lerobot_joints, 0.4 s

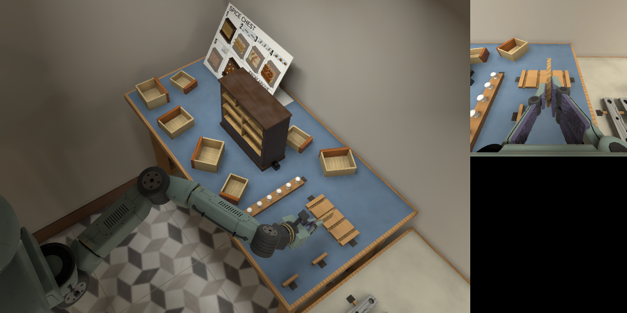R joints -17 102 90 88 -48 -74 101, 929 -256 139, 83 0 -56, 0 -100 0, 7. Torso joints 598. Base. Camera 385 -595 1339, 34 47 -82, 81 -58 0
{"j1.pos": -17.3, "j2.pos": 101.9, "j3.pos": 90.5, "j4.pos": 87.8, "j5.pos": -47.9, "j6.pos": -74.0, "j7.pos": 101.3, "grip.pos": 6, "t1.pos": 598.1, "forward.pos": 0.0, "left.pos": 0.0, "turn_left.pos": 0.0}

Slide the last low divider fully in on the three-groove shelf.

{"j1.pos": -34.5, "j2.pos": 105.3, "j3.pos": 85.1, "j4.pos": 101.1, "j5.pos": -53.2, "j6.pos": -73.1, "j7.pos": 104.5, "grip.pos": 0, "t1.pos": 599.0, "forward.pos": 0.1, "left.pos": 0.0, "turn_left.pos": 0.0}
